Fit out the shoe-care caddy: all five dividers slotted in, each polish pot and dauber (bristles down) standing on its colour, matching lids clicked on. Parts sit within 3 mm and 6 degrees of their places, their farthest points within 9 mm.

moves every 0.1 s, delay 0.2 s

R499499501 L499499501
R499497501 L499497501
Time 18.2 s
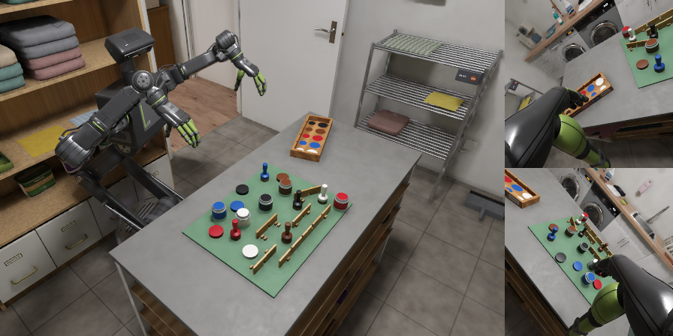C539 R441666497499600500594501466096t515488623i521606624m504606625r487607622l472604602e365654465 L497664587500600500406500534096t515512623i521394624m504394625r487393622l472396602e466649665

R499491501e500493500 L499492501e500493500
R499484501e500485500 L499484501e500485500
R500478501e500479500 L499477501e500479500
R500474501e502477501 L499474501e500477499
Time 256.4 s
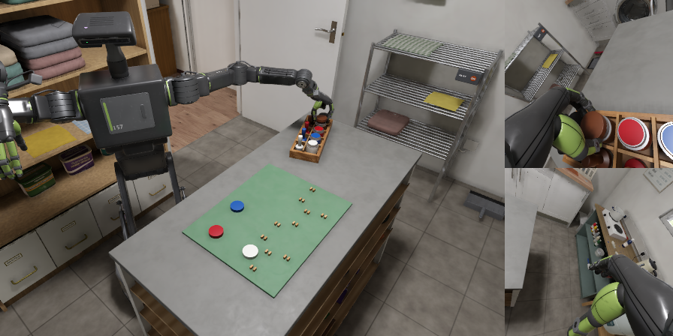C539 R353634424500600501534501406096t515488623i521606624m504606625r487607622l472604602e279623462 L583704599500600499403500475042t514483624i525427625m507426625r490457556l478458551e485657614

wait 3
L499499499
hold
L499499498
Lt505460486i496521494
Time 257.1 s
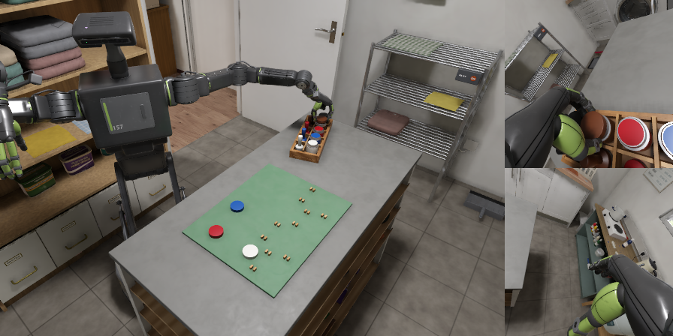C539 R353634424500600501534501406096t515488623i521606624m504606625r487607622l472604602e280623462 L583705599500600500403500474042t514483624i525427625m507426625r490457556l478458551e485657614

hold
L499498499
hold
L499499500
L500501501499499500500
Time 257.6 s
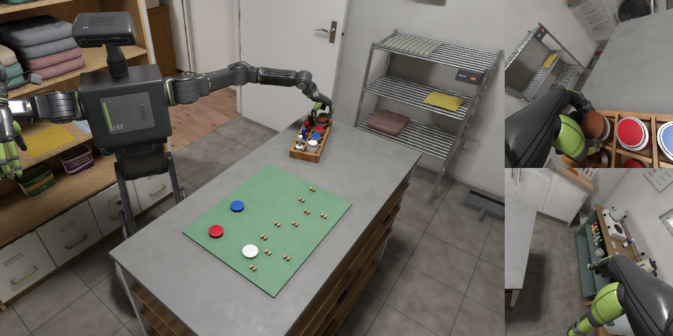C539 R353634424500600501534501406096t515488623i521606624m504606625r487607622l472604602e280623462 L583705599500600500403500474042t515483624i524426625m507426625r490457556l478458551e485657614

L501504501498499500500
L500505500
L499508499e499507499
L499512499
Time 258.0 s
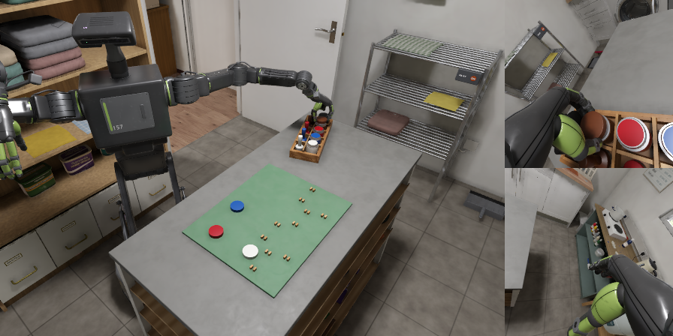C539 R353634424500600501534501406096t515488623i521606624m504606625r487607622l472604602e280623462 L583706599500600498404500474042t515483624i524426625m507426625r490457556l478458551e485658614

L499515499
L499518500
L499513501
L500498501
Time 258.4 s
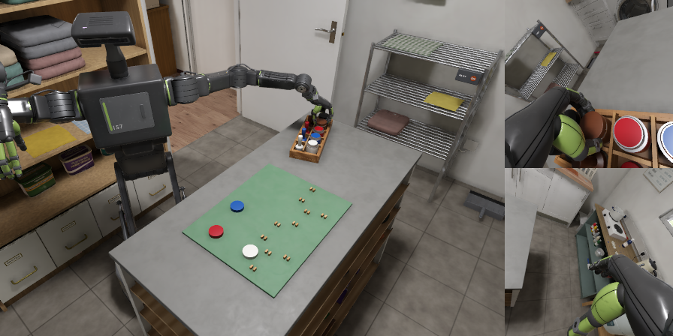C539 R352634424500600501534501406096t515488623i521606624m504606625r487607622l472604602e280622462 L584709599501600498404501474042t515483624i524427625m507426624r490457556l478458551e485660614

L501493501
L501493500
L500496499t502467491i499515497m499515496r500499499l500500499
L499499499t501471493i499513497m499513496
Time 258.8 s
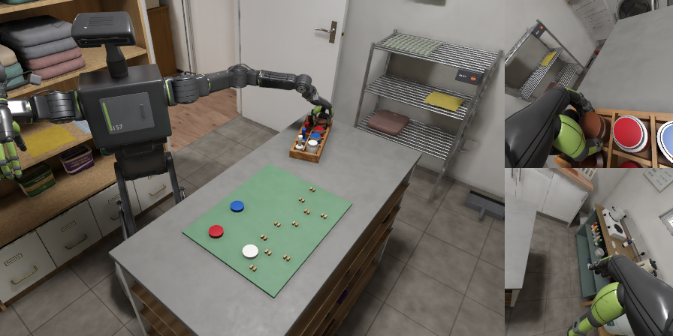C539 R353634424500600501534501406096t515488623i521606624m504606625r487607622l472604602e279623462 L584709599500600498404500474041t516483624i524428625m507426624r490457556l478458551e485659614

L498501499m499514496
Lt501472493l501500500
hold
hold
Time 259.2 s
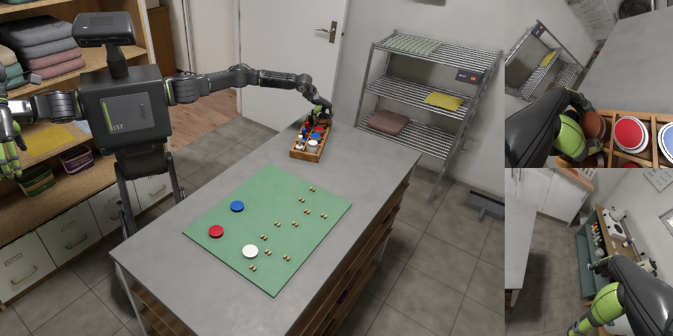C539 R353634424500600501534501406096t515488623i521606624m504606625r487607622l472604602e279623462 L584709599500600498404500474042t516483624i524428625m506426625r490457555l477458550e485659614

hold
L500498498
L501498496
hold
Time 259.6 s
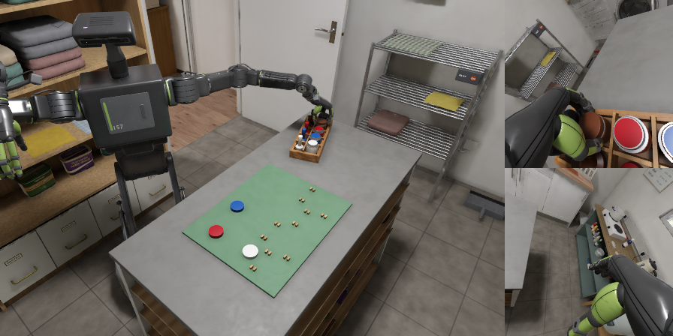C539 R353634424500600501534501406096t515488623i521606624m504606625r487607622l472604602e280622462 L584710599500600498404499474042t516483624i524428625m506426625r490457555l478458550e485659614

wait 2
Lt501478496i498510498m500511497
Lt500493499i499503499m500504499
Lt500501500i500499500m500499500
Lt500503500i501497500m500497500
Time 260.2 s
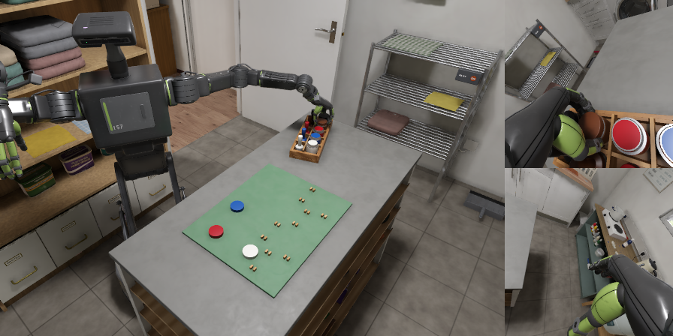C539 R353634424500600501534501406096t515488623i521606624m504606625r487607622l472604602e280622462 L584710599500600498404499474042t516484624i524428625m506426625r490457555l478458550e486659613

Lt500504500i501495500m500495500
Lt500508500i500488500m500489500r500502504l501502502
Lt500506500i499490500m500492500r500504505l501502505
Lt499503500i499494500r500501505
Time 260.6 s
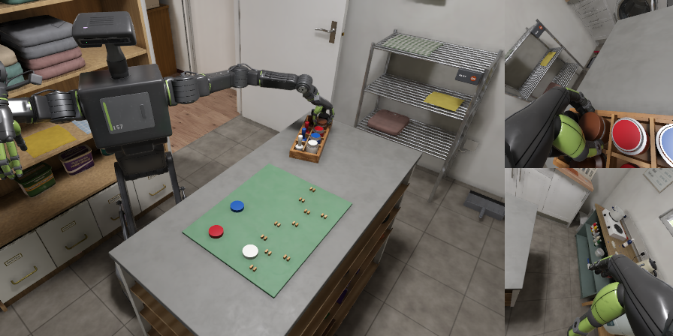C539 R353634424500600501534501406096t515488623i521606624m504606625r487607622l472604602e279622462 L584710599500600498404499474048t516487624i524425625m506423625r490457555l478458550e486659613

Lr500501503l500501506
Lt499499500r500500502
Lt500499500r500500502l500500504
Lr500500502
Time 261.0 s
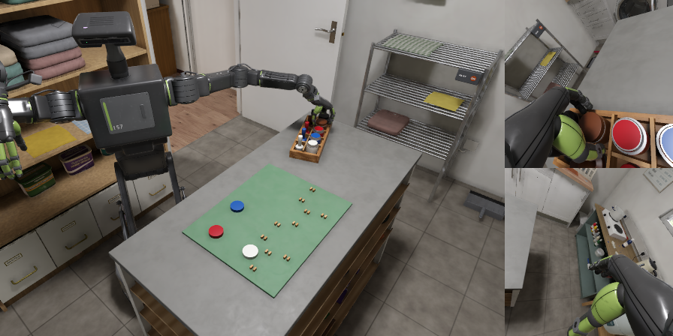C539 R353634424500600501534501406096t515488623i521606624m504606625r487607622l472604602e279622462 L584710599500600498404499474062t515492624i524415625m506415625r490459561l479460556e486659613

Lr500500502
L499498499r500500502
L499495500r500500502
L498485501501500500500r500500502
L497477501502500499500
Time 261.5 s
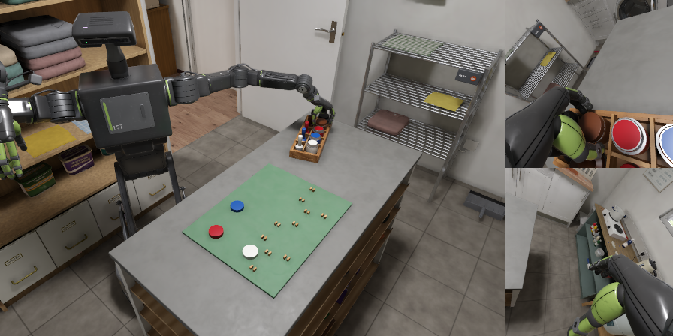C539 R353634424500600501534501406096t515488623i521606624m504606625r487607622l472604602e279623462 L584709599500600498404499474061t515491624i524415625m506415625r490459564l478461559e486659613

L497482500
hold
hold
hold
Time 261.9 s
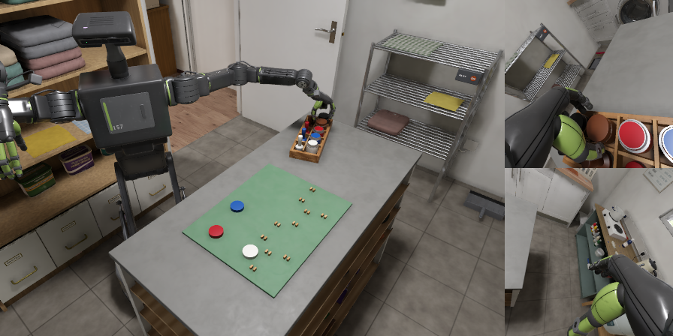C539 R353634424500600501534501406096t515488623i521606624m504606625r487607622l472604602e279623462 L583703599501600500404501473061t515491624i524415625m506415625r490459566l478460559e485657614

hold
Lt500495500i500506500m500505500
hold
Lt500495500
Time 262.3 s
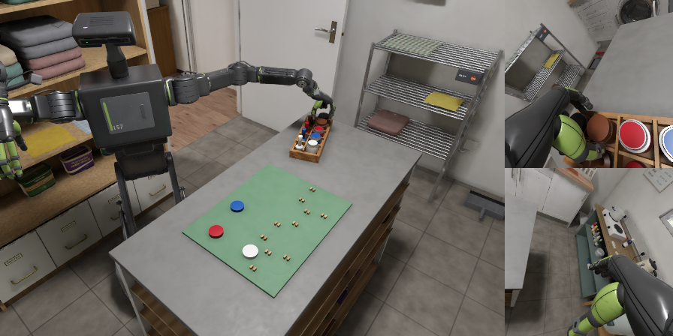C539 R353634424500600501534501406096t515488623i521606624m504606625r487607622l472604602e280622462 L584703599501600500404501474061t515491624i524416625m506415625r490459566l478460559e485657614

L499499499t500495500i500505500m500505500
L499500499i500505500m500505500
Lt500496500
Lt500496500i500504500m500505500
